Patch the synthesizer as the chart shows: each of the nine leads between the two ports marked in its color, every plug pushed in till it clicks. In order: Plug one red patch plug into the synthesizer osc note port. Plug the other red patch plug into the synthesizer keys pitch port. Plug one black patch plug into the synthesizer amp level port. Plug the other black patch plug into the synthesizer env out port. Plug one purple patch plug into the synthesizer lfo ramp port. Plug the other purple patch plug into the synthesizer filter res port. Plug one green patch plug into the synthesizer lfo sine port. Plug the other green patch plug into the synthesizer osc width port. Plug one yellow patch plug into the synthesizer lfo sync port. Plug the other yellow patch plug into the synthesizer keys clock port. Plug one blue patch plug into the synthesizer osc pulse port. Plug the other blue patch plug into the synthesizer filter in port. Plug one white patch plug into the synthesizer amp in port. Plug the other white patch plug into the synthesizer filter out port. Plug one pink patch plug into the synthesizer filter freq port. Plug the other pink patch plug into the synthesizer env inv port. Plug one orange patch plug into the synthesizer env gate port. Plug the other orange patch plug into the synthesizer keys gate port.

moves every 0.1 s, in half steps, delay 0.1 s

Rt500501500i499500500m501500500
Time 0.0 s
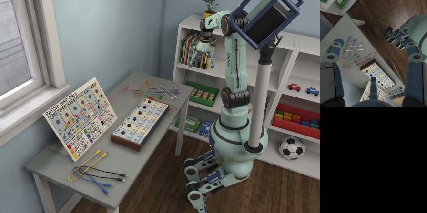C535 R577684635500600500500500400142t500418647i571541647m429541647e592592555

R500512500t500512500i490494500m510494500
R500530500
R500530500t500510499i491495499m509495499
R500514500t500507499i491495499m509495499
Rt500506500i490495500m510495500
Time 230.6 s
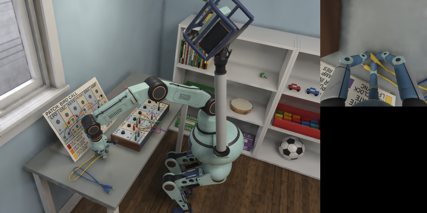C535 R443757495515596522444527422015t500483647i513508646m487507646e504667521

Ri483491491m517492492
Rm516494492
Rt500502499i483493491
Ri484495491m516496492
hold
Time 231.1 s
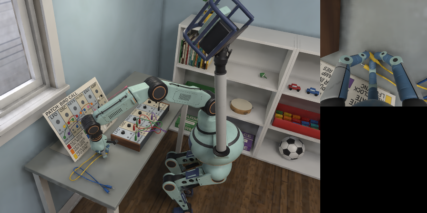C535 R443757495515596522444527422012t500481648i511503647m489503647e504667520

hold
R504484506
R507460510497496501500
R511430514489486506500
R517408516483474510500
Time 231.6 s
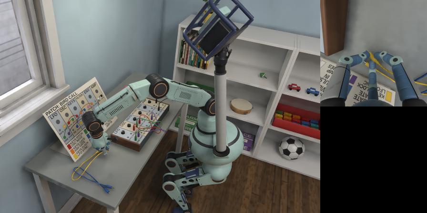C535 R444752496514597521446525420012t500481647i511503647m489503647e506663522

R520398520475462513500
R521396522468454512500
R524400526465452511500
R527404529462448507500
R537416540457444503500
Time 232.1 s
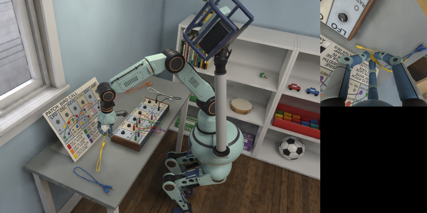C535 R449727501500600498475498403011t500481647i511503647m489503647e523635537

R548432554455442498500
R560456568457442494500
R566484573458444490500
R567516571461446485500
R561542566464450482500
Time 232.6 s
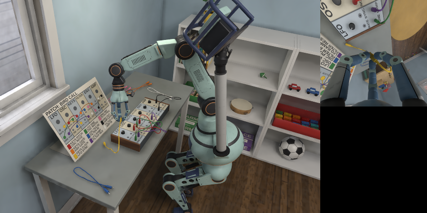C535 R463712515511592461525460412011t500481647i511503646m489503647e536624552

R546570551470456483500
R529586533479466484500
R518582519488478488500
R509564510495490496500
R507542505
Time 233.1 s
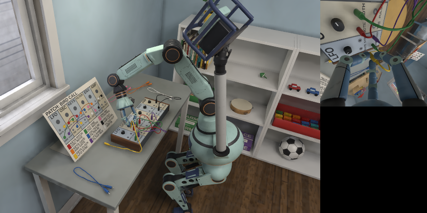C535 R475730526538577449545436438011t500481647i511503646m489503647e524632557

R504526502
R500514500
R499506502
hold
R500502500
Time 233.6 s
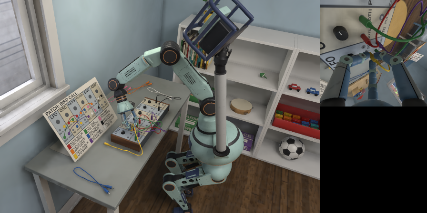C535 R476735527538577449546436438011t500481647i511503646m489503647e521635558

hold
hold
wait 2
R499506502501500498500
R499512502
R499514502501500498500
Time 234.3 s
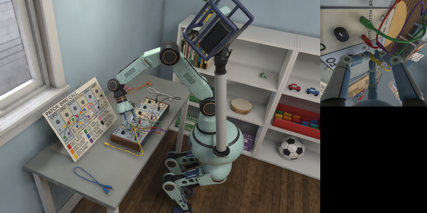C535 R476737527539577449545436438011t500481647i511503646m489503647e520635558

R500512500
R500510500
R500508500
hold
R500502500
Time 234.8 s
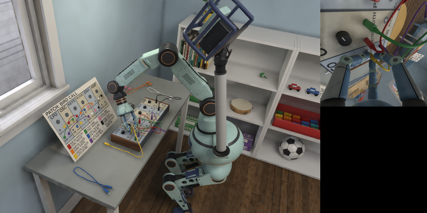C535 R476739527539577449545436438011t500482647i511503646m489503647e519637558

hold
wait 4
R499502502
hold
R497502503
R497502503
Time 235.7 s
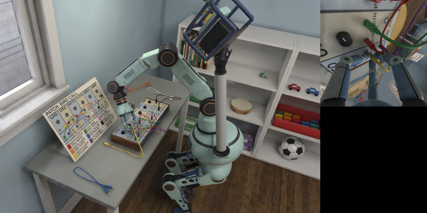C535 R476740527539577449545436438011t500482647i511503646m489503647e518637558

hold
R499502502
hold
hold
hold
